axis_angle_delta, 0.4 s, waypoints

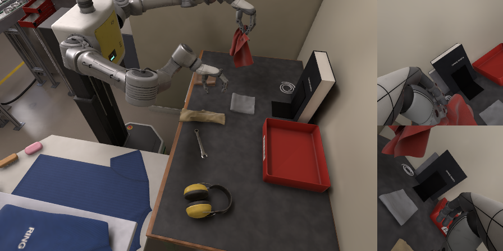R 663 -98 1100, 28 -22 -93, 96 15 25, 55, tips 13 16 133, 25 86 136, 7 86 135, -11 86 132. L 763 148 1278, 14 -10 -99, -98 10 -15, 0, tips 18 -48 132, 24 -61 135, 6 -59 134, -11 -57 131. Base. Camera 689 -902 1820, -12 61 -78, 98 19 -1

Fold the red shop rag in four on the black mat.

right position: 0.0 -0.1 0.0; gripper: 5.5; thumb: 0.0 0.0 0.0; index: 0.0 -0.1 0.0; ring: 0.0 0.0 0.0
left position: -0.9 -4.3 0.2; rotation: -0.07 0.16 -0.98 3.3; gripper: 0.1; thumb: 0.1 -1.4 -0.6; index: -0.2 1.1 -0.4; middle: 0.0 0.3 -0.2; ring: 0.0 0.0 0.0
base: 0.0 0.0 0.0
